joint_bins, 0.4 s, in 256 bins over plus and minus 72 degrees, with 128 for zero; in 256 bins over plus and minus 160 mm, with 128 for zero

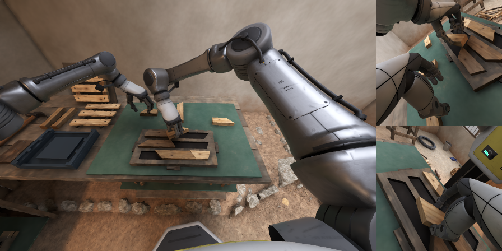R joints 103 25 -112 70 -41 94 30, 535 -17 89, 0 -2 -100, -95 -33 0, 34, tips 14 25 134, 26 75 135, 6 75 135, -11 46 60. L joints 78 51 -64 84 119 -72 -55, 678 138 114, -1 0 -100, 16 99 0, 51, tips 13 -17 134, 25 -84 135, 7 -84 136, -11 -43 71. Torso joints 641. Base. Head -9 45. Camera 137 -12 521, 69 -11 -71, -16 -99 0

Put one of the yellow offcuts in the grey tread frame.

128 121 132 135 143 107 163 47 127 128 129 128 128 128 128 128 128 128 128 128 128 128 128 128 127 130 130 126 128 128 128 128 128 128 128 128 128 128 128 128 130 128 128 128 128 128
